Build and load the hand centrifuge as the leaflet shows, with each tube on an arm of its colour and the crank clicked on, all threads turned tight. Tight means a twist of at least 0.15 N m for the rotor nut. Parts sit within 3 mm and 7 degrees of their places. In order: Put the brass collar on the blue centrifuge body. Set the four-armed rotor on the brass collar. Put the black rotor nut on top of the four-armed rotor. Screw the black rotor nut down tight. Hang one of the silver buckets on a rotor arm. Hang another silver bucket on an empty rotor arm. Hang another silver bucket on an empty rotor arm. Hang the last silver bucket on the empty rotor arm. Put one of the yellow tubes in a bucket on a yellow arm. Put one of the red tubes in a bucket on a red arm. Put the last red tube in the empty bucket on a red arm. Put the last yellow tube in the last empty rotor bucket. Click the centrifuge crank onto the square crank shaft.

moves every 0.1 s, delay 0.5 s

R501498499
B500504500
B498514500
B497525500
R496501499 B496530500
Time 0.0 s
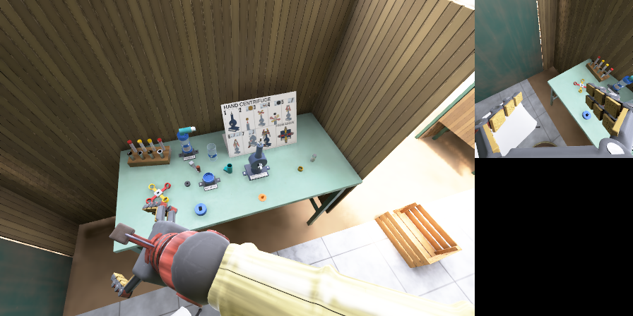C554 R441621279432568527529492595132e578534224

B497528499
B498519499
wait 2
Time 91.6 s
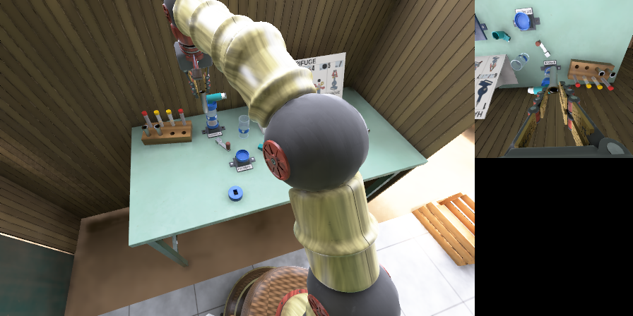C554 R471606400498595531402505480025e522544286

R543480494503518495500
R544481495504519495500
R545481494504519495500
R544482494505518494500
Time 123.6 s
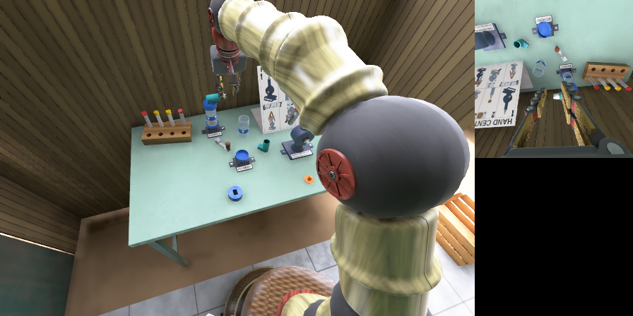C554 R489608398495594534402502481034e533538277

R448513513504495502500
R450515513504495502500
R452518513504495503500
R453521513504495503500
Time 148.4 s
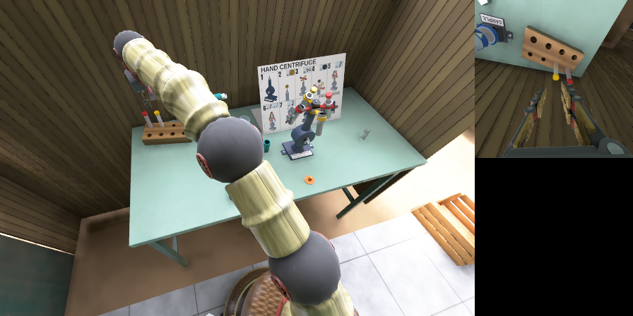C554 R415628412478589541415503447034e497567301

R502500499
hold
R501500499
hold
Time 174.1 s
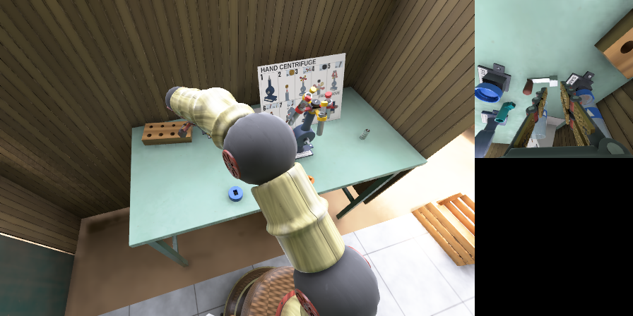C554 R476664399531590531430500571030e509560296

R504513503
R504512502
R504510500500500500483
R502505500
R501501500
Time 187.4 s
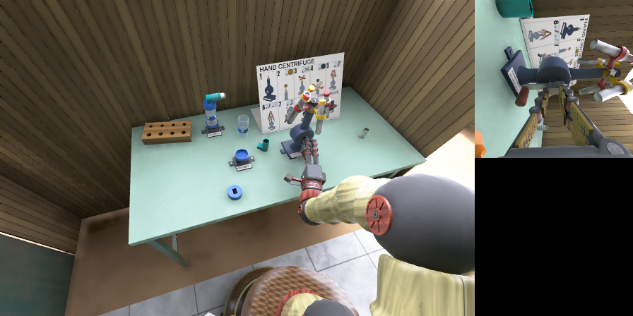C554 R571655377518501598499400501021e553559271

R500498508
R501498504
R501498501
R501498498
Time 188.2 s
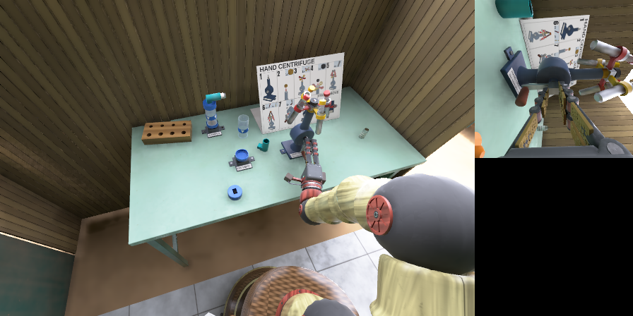C554 R571655377517501599500400501021e553558270

hold
hold
hold
hold
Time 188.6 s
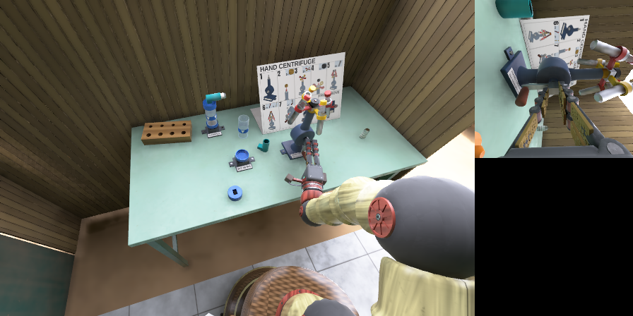C554 R571655375517501599500400501021e553558268

R501498499
hold
hold
hold
hold
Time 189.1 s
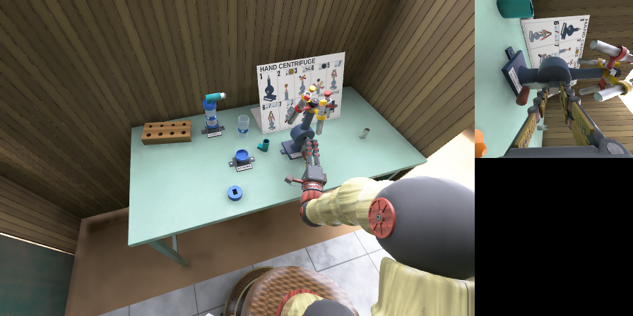C554 R571655375517501599500400501029e553558268

R499498490
R497496480500500500524
R496490472
R496484469
R496479467
R495477467
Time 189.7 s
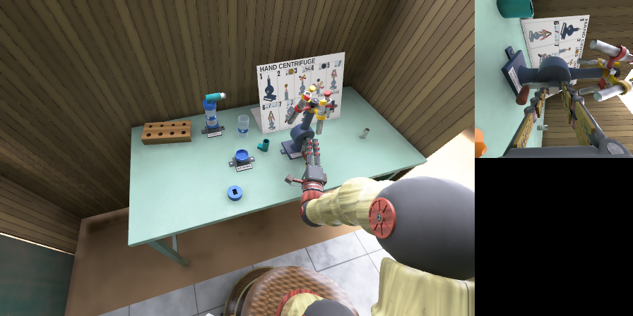C554 R571655375517501599499400501035e553558268

R496480473
R498486482
R500493492
hold
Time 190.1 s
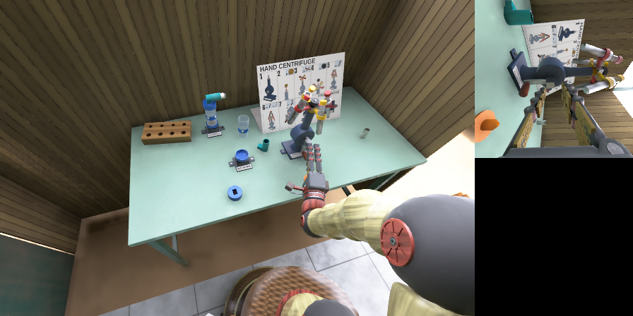C554 R569652364517501599499400501036e552554258

hold
hold
hold
hold
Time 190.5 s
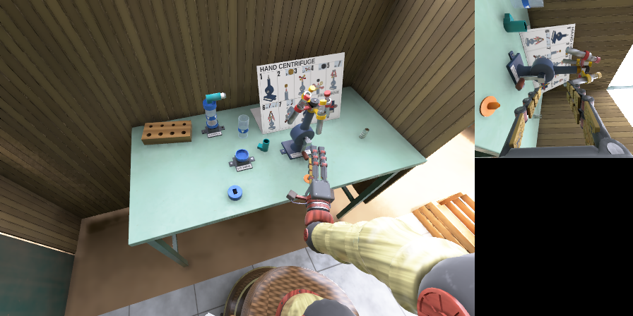C554 R567644354517501599499400501059e550548244

R501498498
Re498506491
Re498506492
hold
hold
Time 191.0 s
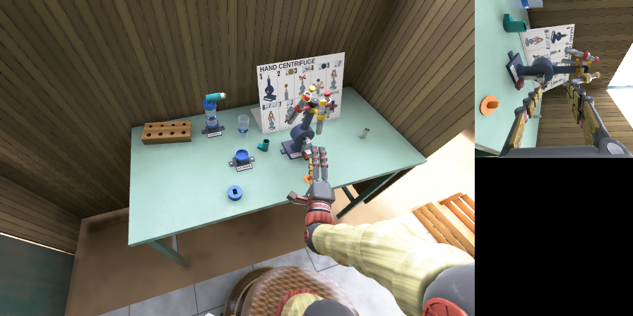C554 R567644353517501599499400501060e549548243

R501499499
hold
hold
hold
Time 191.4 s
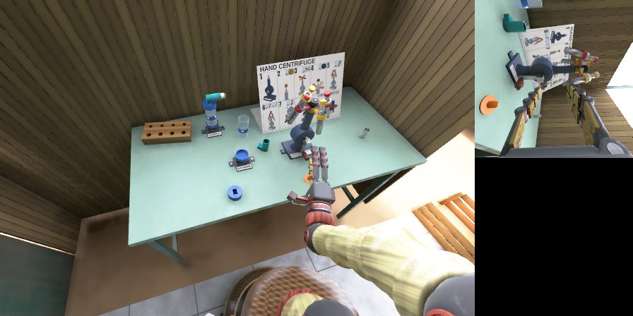C554 R567644353517501599499400501059e549549241

hold
hold
hold
hold
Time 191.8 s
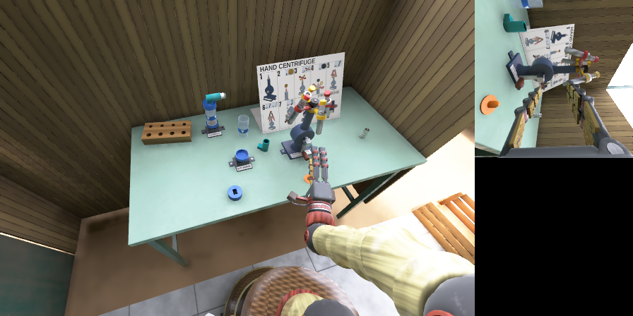C554 R567644353517501599499400501059e549549241

hold
hold
hold
hold
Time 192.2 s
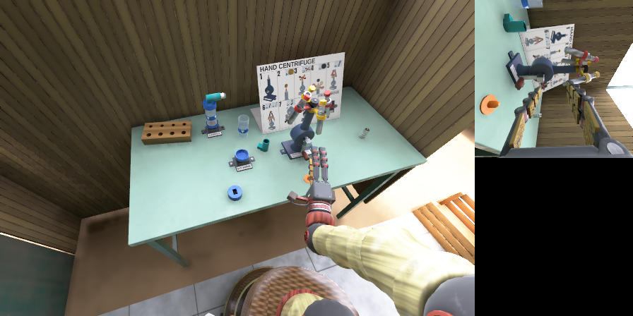C554 R567644353517501599499400501059e549549241

done
